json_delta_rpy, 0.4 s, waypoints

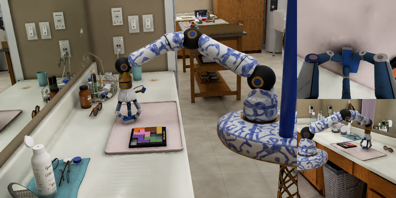R 615 162 19, -2 -1 -100, -49 87 0, 27, tips 0 -21 132, 20 10 133, -19 10 132. Base. Camera -143 1350 591, 45 -83 -33, -89 -46 -7

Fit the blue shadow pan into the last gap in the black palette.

{"arm": {"position": {"x": -23.6, "y": 16.6, "z": 27.2}, "rotation": {"roll": 0.0, "pitch": 0.0, "yaw": 7.7}, "grip": 0.09, "thumb": {"thumb_x": 0.0, "thumb_y": 3.1, "thumb_z": -2.1}, "index": {"index_x": -8.0, "index_y": -3.2, "index_z": -4.6}, "middle": {"middle_x": 6.0, "middle_y": -2.0, "middle_z": -3.0}}, "base": {"forward": 0.3, "left": 0.2, "turn_left": 0.0}}
